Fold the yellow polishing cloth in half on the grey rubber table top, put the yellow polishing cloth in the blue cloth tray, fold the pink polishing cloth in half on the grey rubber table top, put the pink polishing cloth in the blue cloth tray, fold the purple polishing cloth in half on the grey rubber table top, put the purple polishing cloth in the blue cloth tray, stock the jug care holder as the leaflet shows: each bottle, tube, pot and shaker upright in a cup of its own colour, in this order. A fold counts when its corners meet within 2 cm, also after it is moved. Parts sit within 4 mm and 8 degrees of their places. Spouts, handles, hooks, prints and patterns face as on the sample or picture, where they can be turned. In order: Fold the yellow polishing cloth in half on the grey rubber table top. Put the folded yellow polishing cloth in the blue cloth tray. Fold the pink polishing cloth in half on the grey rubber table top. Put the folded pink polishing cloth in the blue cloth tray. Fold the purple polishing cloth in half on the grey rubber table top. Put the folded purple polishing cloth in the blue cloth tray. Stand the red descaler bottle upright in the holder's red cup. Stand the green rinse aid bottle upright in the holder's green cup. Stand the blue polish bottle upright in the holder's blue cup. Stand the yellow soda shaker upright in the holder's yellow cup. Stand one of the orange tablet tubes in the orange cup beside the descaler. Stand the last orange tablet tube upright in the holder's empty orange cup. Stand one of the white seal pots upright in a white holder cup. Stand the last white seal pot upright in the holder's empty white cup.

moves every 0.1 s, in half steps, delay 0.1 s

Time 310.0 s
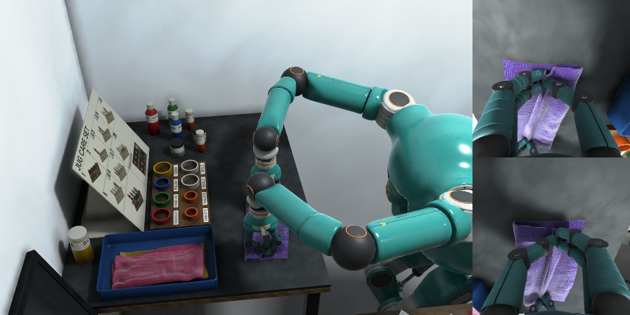C538 R520770546500600500599500511000t500501643i512516646m488515646e547706616 L514771495500600500401500488000t500495641i512479646m488478646e561705437

Li500490502m500490502
Li500490502m500490502
Li500490501m500490501
Li500490501m500490501
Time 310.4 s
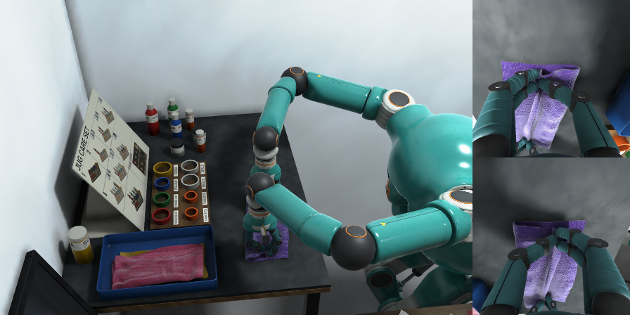C538 R520770546500600500599500511000t500501643i512516646m488515645e547706616 L514771495500600500401500488000t500489638i512474648m488471648e561705437

Li500490501
Li500490501m500491500
Li500490501m500491500
Li500490501m500491500
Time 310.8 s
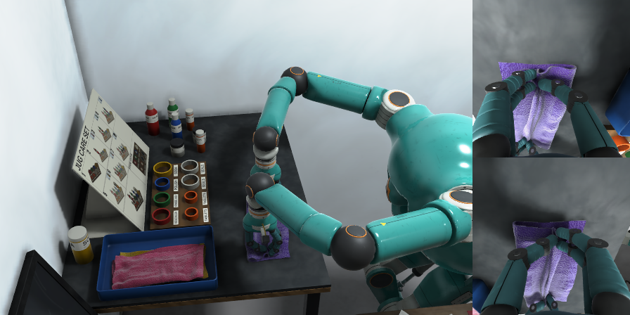C538 R520770546500600500599500511000t500501643i512516646m488515645e547706616 L514771495500600500401500488004t500489638i512469648m488466648e561705437

Li500490500m500491500
Lm500491500
Li500490500m500491499
Li500490500m500491499
